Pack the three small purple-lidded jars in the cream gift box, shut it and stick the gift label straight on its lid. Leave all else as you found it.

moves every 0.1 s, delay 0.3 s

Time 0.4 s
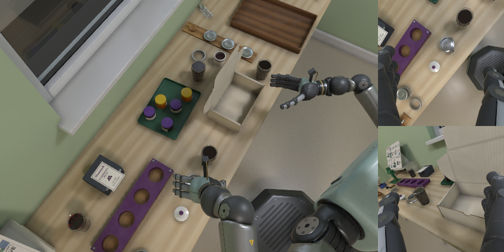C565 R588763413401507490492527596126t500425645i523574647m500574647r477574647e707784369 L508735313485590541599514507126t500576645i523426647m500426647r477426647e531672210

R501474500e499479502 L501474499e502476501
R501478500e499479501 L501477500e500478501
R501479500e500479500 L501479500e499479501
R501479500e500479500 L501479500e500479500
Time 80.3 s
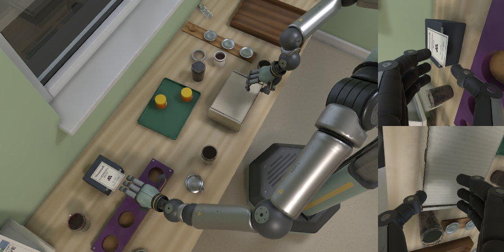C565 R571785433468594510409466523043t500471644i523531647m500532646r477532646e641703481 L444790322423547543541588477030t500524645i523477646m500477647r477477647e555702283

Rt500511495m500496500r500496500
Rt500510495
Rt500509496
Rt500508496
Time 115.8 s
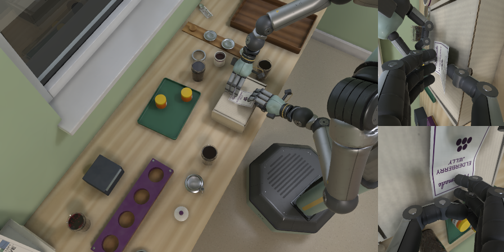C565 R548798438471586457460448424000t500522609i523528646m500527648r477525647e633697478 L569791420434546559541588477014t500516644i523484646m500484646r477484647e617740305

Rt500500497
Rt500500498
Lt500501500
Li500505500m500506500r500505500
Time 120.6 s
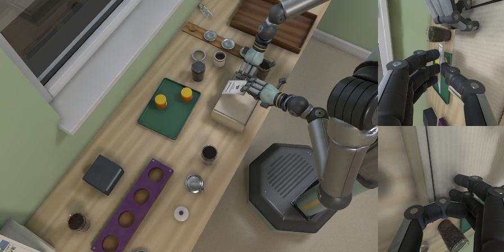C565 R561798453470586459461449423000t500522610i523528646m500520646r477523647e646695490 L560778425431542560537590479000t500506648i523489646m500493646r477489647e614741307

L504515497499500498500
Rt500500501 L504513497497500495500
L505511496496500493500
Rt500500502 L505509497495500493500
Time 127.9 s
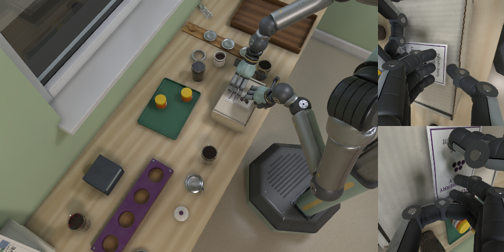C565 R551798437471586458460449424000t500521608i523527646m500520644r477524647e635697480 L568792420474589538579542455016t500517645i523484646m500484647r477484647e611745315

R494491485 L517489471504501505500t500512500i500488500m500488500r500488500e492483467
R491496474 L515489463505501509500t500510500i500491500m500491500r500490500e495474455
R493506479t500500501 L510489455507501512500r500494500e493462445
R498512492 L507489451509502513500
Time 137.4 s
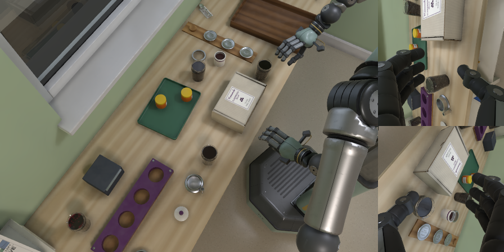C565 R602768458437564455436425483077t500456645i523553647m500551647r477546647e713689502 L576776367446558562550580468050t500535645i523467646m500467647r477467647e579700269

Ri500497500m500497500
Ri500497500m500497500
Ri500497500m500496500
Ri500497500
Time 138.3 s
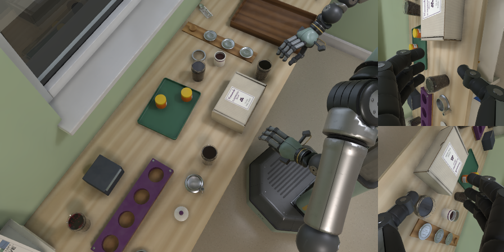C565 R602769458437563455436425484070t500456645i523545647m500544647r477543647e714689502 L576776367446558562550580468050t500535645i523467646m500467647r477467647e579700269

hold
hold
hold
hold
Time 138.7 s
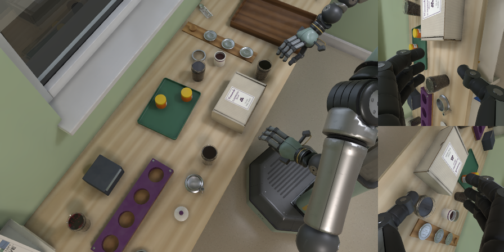C565 R602769458437563455436425484070t500456645i523544647m500543647r477543647e714689502 L576776367446558562550580468050t500535645i523467646m500467647r477467647e579700269

done
